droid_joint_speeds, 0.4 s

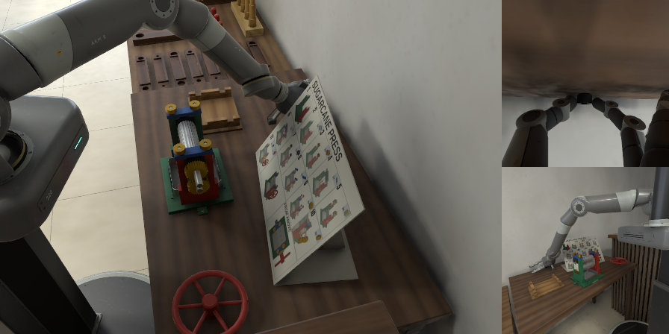R joints -61 82 -16 64 -121 19 60, 661 594 22, 71 32 -62, -38 92 4, 26, tips 0 -27 176, 30 125 156, 0 22 178, -30 125 157. Torso joints 885. Base. Camera 532 -427 845, -6 68 -73, 100 9 0

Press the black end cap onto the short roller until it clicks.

[0.00, 0.00, 0.00, 0.00, 0.00, 0.00, 0.00, 0.95, 0.000, 0.015, -0.006, 0.000, -0.009, 0.009, 0.000, -0.021, -0.008, 0.000, -0.009, 0.008, 0.000, 0.000, 0.000, 0.000]
